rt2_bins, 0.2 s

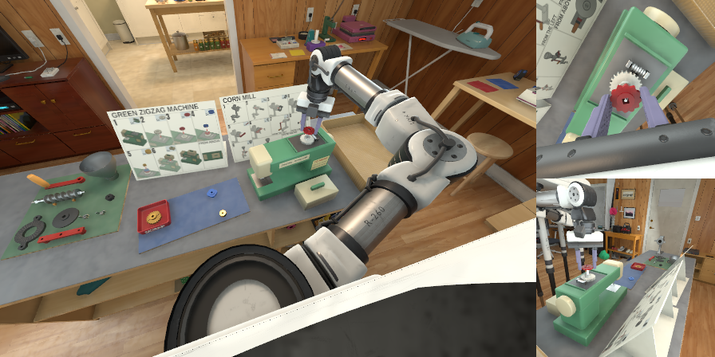R 718 -323 253, 0 0 -100, -62 -79 0, 41. Base. Camera 241 -21 672, 57 -17 -80, -29 -96 0

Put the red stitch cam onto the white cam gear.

0 128 128 120 128 128 128 182 128 128 128
